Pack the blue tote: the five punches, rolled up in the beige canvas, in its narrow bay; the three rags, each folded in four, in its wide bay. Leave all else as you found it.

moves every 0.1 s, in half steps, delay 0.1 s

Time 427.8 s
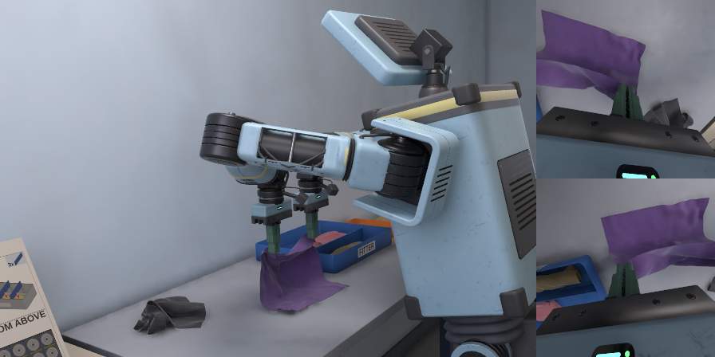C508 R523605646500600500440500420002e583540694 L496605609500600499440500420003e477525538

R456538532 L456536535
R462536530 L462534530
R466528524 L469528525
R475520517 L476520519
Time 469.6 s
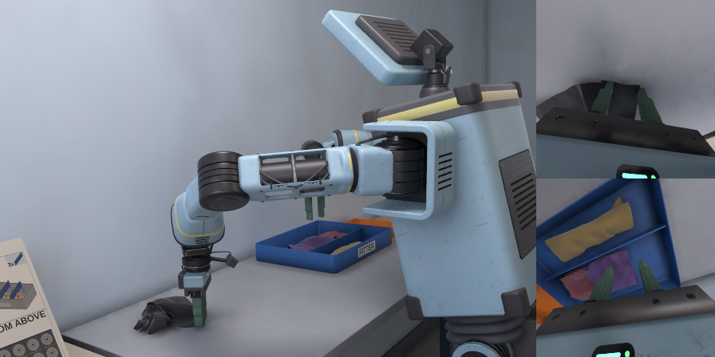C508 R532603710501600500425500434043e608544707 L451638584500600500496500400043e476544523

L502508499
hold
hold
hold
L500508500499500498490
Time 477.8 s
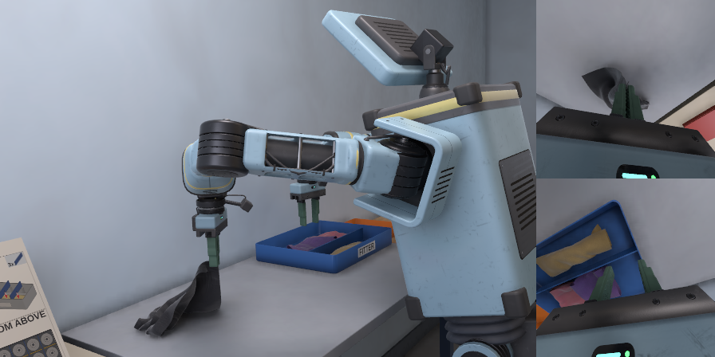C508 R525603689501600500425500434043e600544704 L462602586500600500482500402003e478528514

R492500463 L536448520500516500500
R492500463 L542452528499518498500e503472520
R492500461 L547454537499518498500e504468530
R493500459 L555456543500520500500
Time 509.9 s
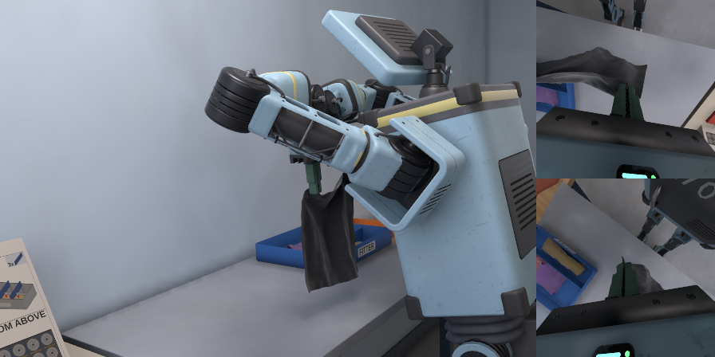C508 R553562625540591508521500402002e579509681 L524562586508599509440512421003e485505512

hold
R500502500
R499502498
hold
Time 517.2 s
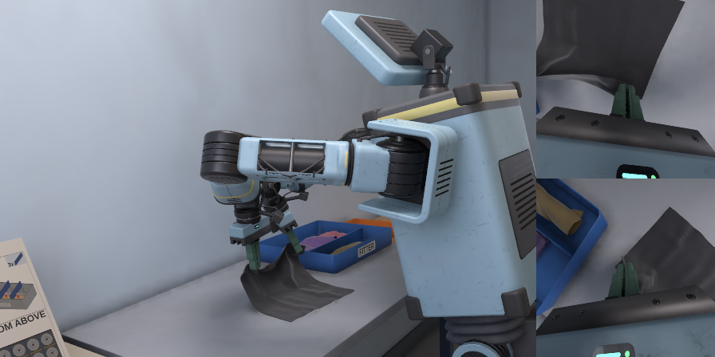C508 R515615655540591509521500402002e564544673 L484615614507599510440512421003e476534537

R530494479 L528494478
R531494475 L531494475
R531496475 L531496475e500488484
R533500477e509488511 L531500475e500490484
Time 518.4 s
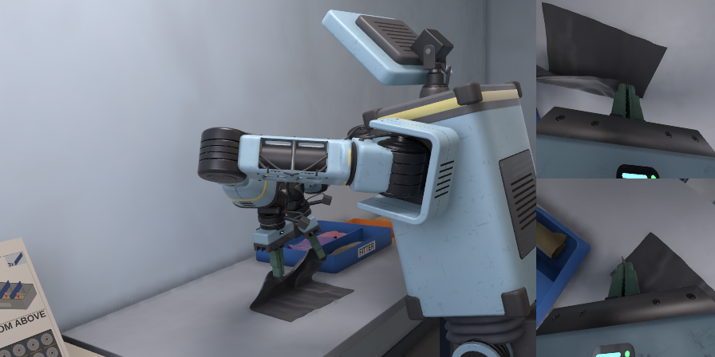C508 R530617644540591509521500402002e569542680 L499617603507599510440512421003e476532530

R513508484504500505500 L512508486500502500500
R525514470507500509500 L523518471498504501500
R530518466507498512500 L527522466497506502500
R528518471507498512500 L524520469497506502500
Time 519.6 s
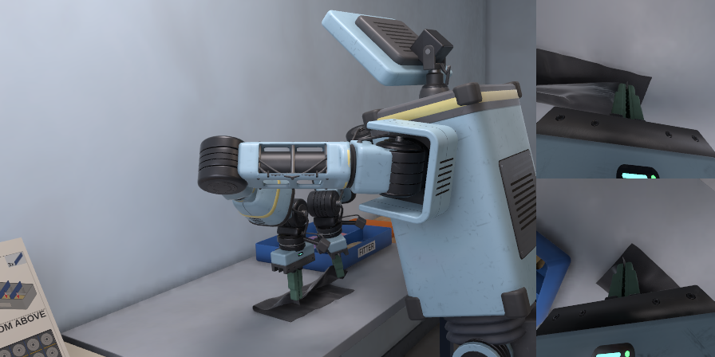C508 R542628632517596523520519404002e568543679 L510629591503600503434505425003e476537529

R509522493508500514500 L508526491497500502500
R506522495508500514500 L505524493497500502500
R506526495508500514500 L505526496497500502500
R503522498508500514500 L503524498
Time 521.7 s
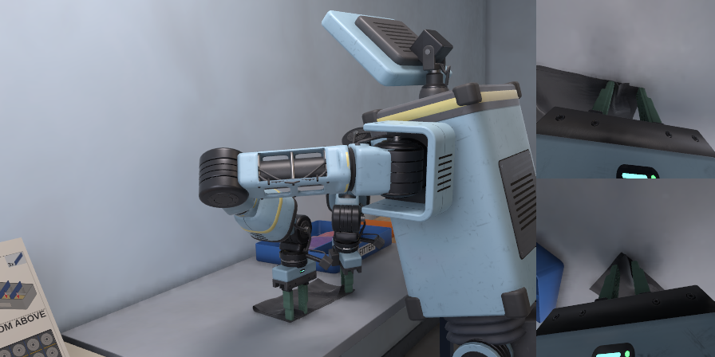C508 R545635628502595532516531406022e565545674 L509637585500600500433500426040e475543529

R510482500486512498500 L500484500
R511476501481516495500 L500476500
R512472503481518495505 L500468500500500500504
R512466503479518496500 L497460500
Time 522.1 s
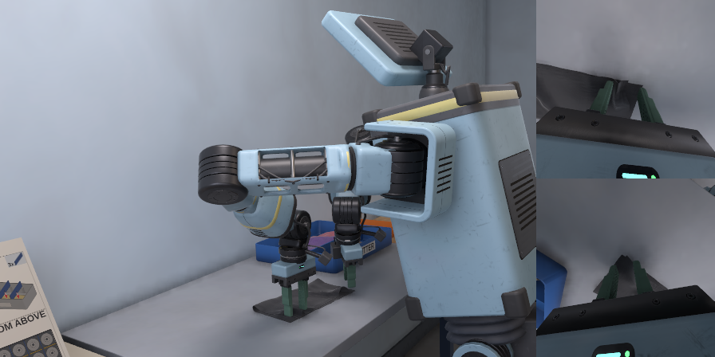C508 R548631628505597524510523403027e568543679 L509634585500600500433500426044e475541527

R514460504479518496503 L499452498
R513454507479518496500 L500442500
R515450509479518496500 L500436500
R511464507485512497500 L500452500e505468491
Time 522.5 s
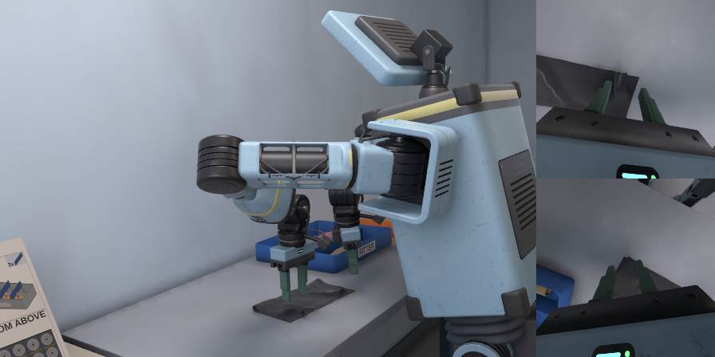C508 R550622629510599507496507400035e577540689 L508623585500600500433500426048e476535524

R504484502493506498500 L500478500500500500503
hold
hold
hold
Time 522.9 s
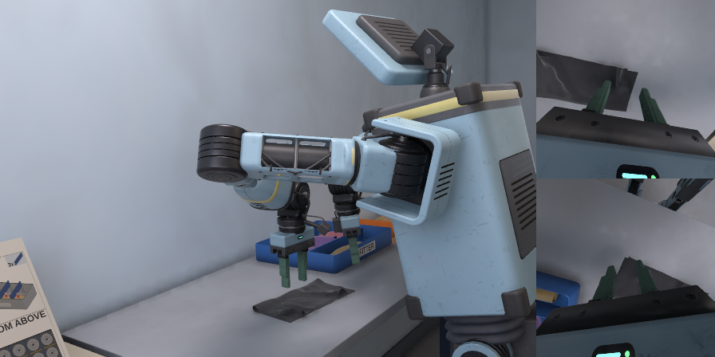C508 R552617629512599499490500400035e582539693 L508617585500600500433500426051e476531522

hold
R489500496500510503512 L490492487500498500500
R478502492501518504523 L477484475
R470502488502522506500 L471482470500498500500
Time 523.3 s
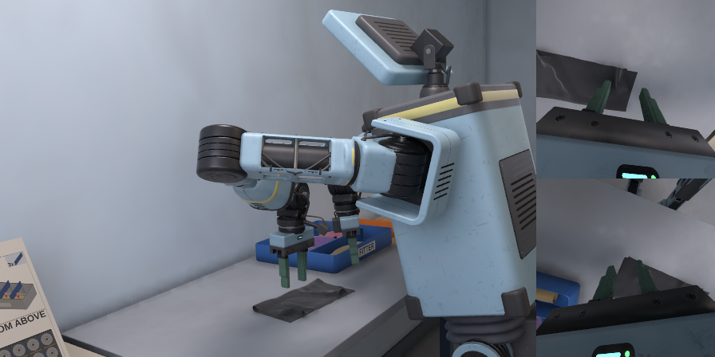C508 R551617629511599499487500401039e582539693 L508616584500600500433500426051e476531521

R466504486502522506517 L472482471500496500503
R463504486501522507500 L473482473
R460506485501522507508 L473480473498498501500
R454508483501522504500e473502475 L474482470498498501500
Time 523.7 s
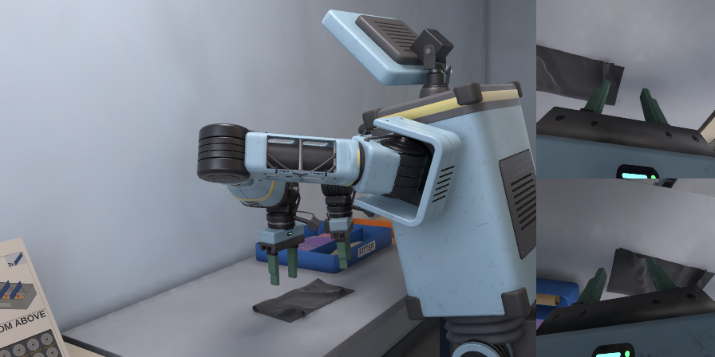C508 R544618626506600499471500404070e578540690 L502612577500600501435500424054e478529510

R445512479502524503509 L474482470500498500500
R436518477502526503500 L474482470499496498500e515494458
R429524475501526504508 L473480473500496500503
R430530476501524504500 L473480473
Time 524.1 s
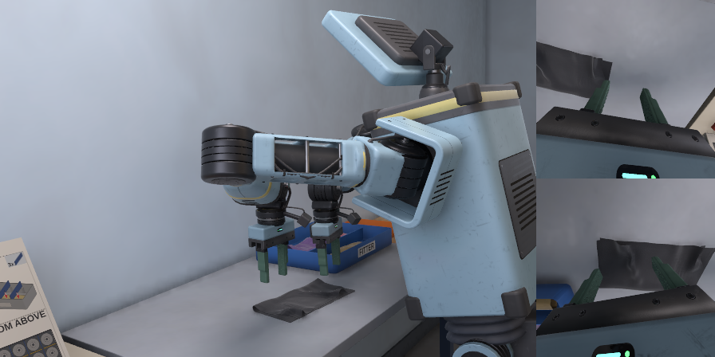C508 R532621622503600499454501411087e571542683 L496608571500600500436500423054e481529500

R437532478502524503509 L474482470498498501500
R449532484502526503500 L472480471
R467532490501524504500 L472480471500496500500
R483532495500514503500 L473482473
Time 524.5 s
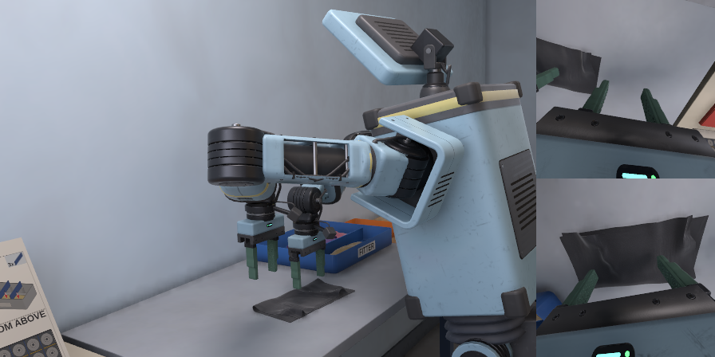C508 R518627618501600500438501421104e565547673 L490604565500600500438500422057e485529491

R496532498 L475482471500498500503
R502536499 L474482470497498500500
R500534500 L476482473
R500522500 L485488484500498500500
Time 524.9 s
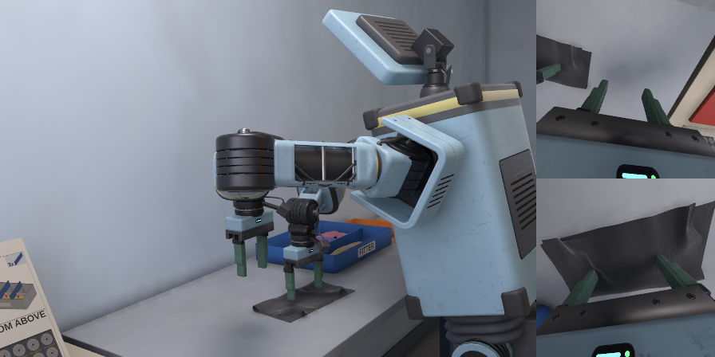C508 R516634617500600500433500426104e564552671 L485600558500600500439500421060e489531483

hold
hold
hold
hold
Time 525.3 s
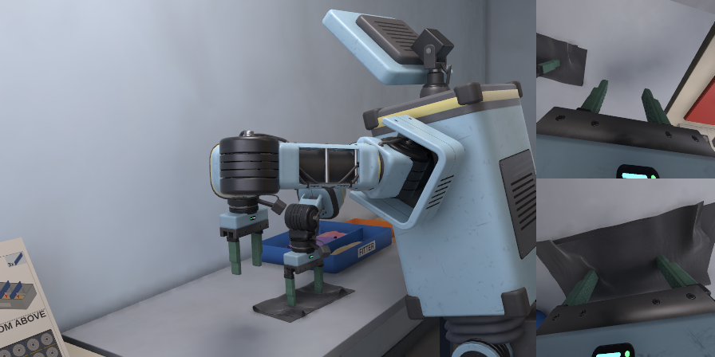C508 R516637617500600500433500425104e564554670 L483598556500600500440500420060e490532481

hold
R500500500
R500504500
R500506500
R500506500
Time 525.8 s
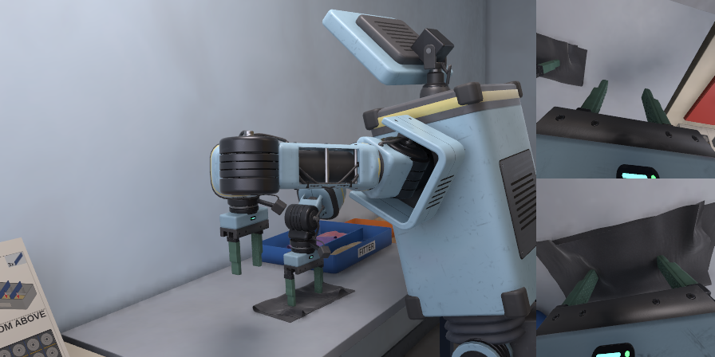C508 R516638617500600500433500425104e564554670 L483598556500600500440500420060e490532481

R500506500
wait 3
R500506500500500500490
R500506500500500500490
R500506500500500500490
R500506500500500500490
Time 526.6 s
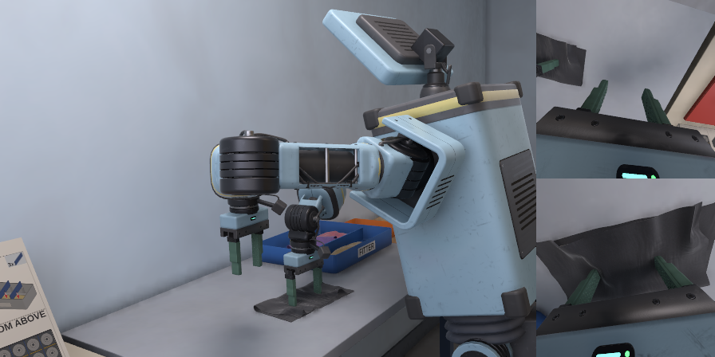C508 R516638617500600500433500425095e564554670 L483598556500600500440500420060e490532481

hold
R501504502500500500497
hold
hold
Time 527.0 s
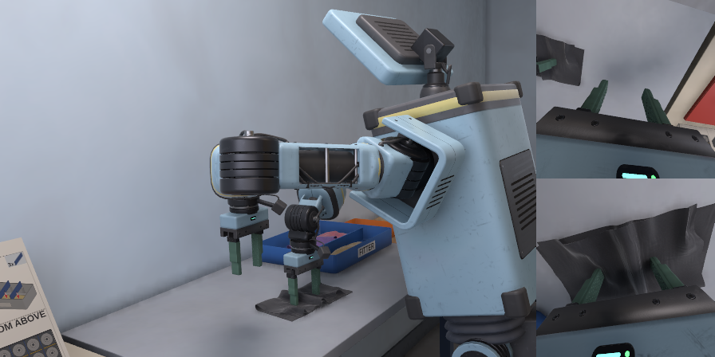C508 R516638617500600500433500425082e564554670 L483598556500600500440500420060e490532481

R500506500500500500490
R500506500500500500490
R503506500500500500490
hold
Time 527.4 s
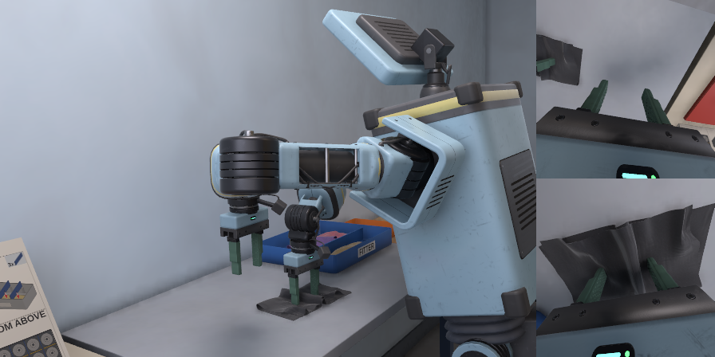C508 R516638617500600500433500425072e564554670 L483598556500600500440500420060e490532481

hold
hold
R500506500500500500490
R500506500500500500490
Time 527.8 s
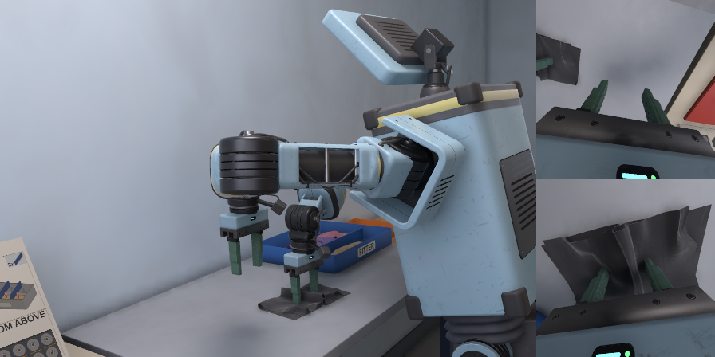C508 R516638617499600500433500425056e564554670 L483598556500600500440500420060e490532481

R500506500500500500490
hold
R501506502499500498497
hold
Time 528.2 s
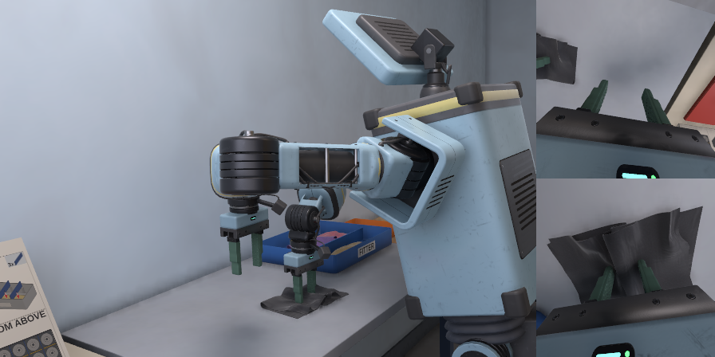C508 R516638617499600500433500425040e564554670 L483598556500600500440500420060e490532481

R501506502500500500490
R500506500500500500490
R500506500500500500490
hold
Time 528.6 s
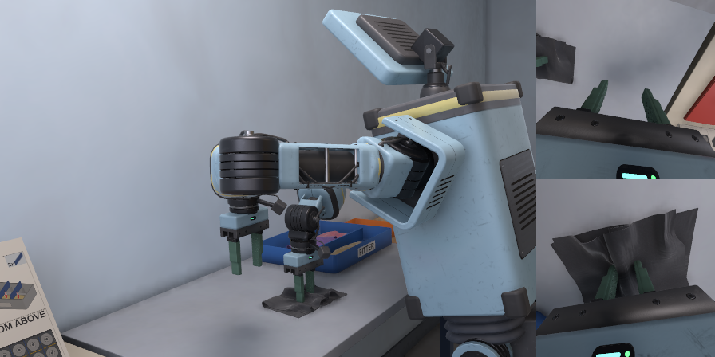C508 R516638617500600500433500425024e564554670 L483598556500600500440500420060e490532481

R503506500
hold
R501506502502500499490
R503506500502500499490
R503508500500500500494
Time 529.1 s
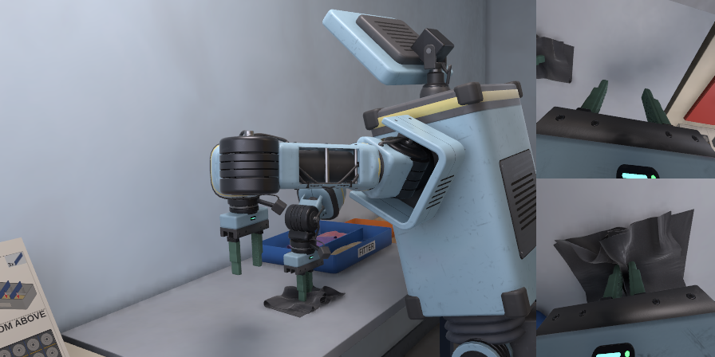C508 R516638617500600500433500425012e564554670 L483598556500600500440500420060e490532481

R501506502499500498494
R501506502499500498495
R501508502502500499495
R501506502502500499495
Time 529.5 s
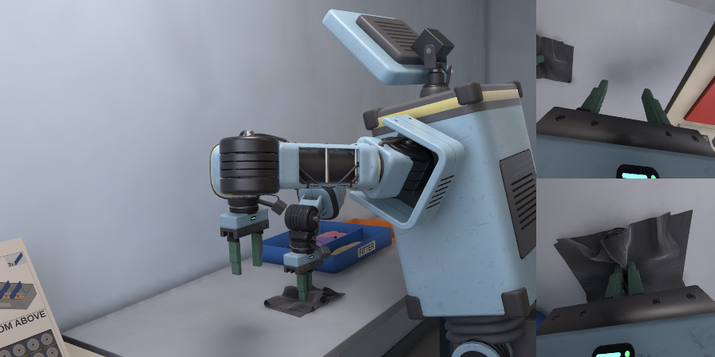C508 R516638617500600500434500425010e564554670 L483598556500600500440500420060e490532481

hold
hold
hold
R501484502
R501468502
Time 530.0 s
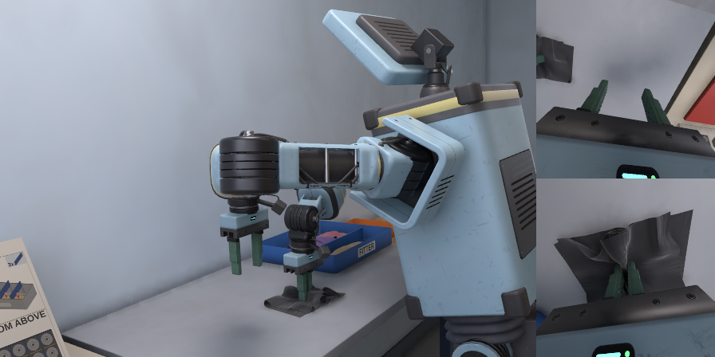C508 R516638617500600500434500425009e564554670 L483598556500600500440500420060e490532481

R500460500
R502458499
R501458502500502500500
R498456501
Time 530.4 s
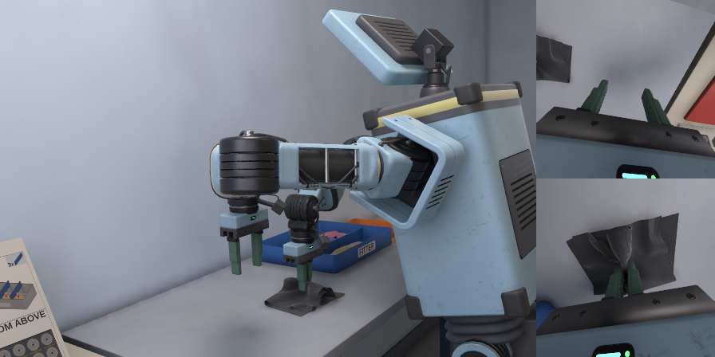C508 R516630617500600500434500425009e564549671 L483598556500600500440500420060e490532481

R500456500
R500454500
R498452501
R498452504
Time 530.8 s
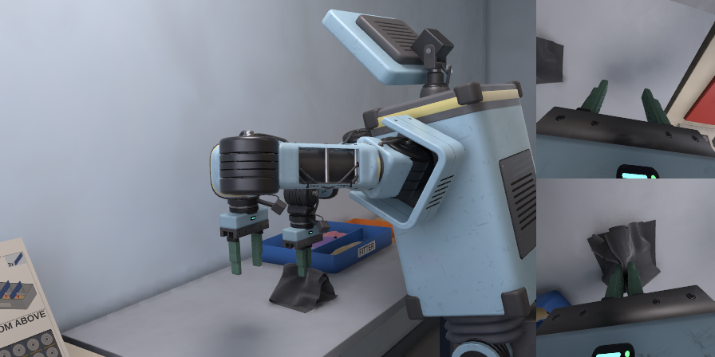C508 R516620617500600500433500426009e564544673 L483598556500600500440500420060e490532481

R498454504
R498456504
R498462504
R498470507
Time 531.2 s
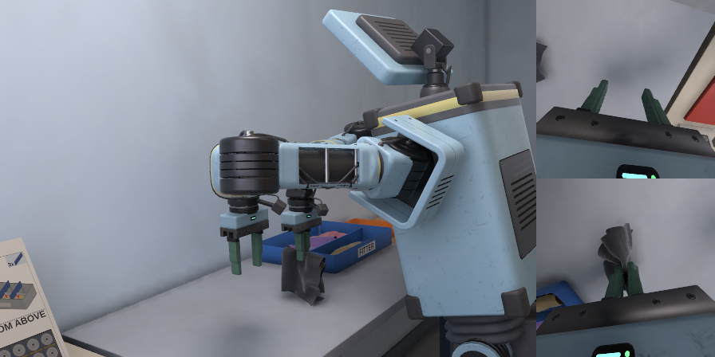C508 R516609618500600500433500426009e565538674 L483598556500600500440500420060e490532481

R495476509
R493478513500498500500
R490482523
R486482531
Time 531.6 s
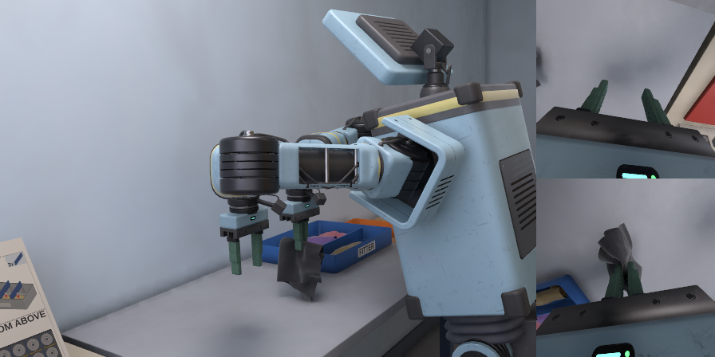C508 R515603620500600500434500425009e566535675 L483598556500600500440500420060e490532481

R484484538
R482484545500498500500
R478484553
R474486561500498500500
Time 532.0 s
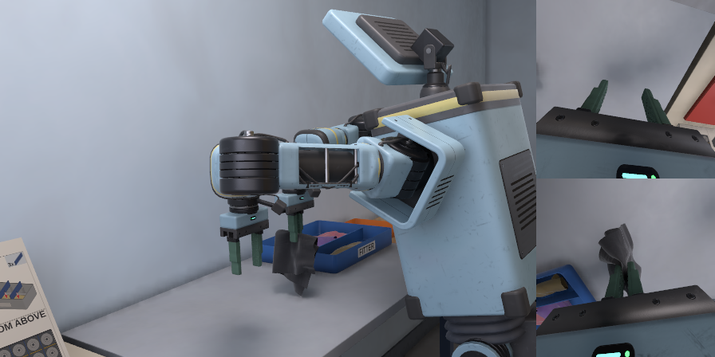C508 R512600628500600500434500425009e569534678 L483598556500600500440500420060e490532481

R474488567
R472490571
R467490577
R466492583500498500500
